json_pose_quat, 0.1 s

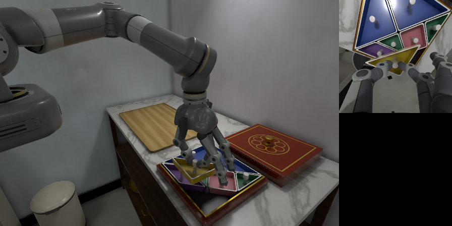R 419 -265 922, 0 -3 -100, 13 -99 3, 10, tips 0 -19 176, 30 95 176, 0 15 178, -30 95 176. Camera 86 -511 1241, 64 67 -38, 70 -71 -5
{"arm": {"position": [0.419, -0.265, 0.922], "rotation": [0.013, 0.998, 0.067, -0.001], "gripper": 0.010, "thumb": [0.000, -0.019, 0.176], "index": [0.030, 0.095, 0.176], "middle": [0.000, 0.015, 0.178], "ring": [-0.030, 0.095, 0.176]}}

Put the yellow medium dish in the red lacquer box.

{"arm": {"position": [0.408, -0.302, 0.919], "rotation": [0.013, 0.996, 0.086, 0.000], "gripper": 0.000, "thumb": [0.000, -0.010, 0.172], "middle": [0.000, 0.001, 0.172]}}
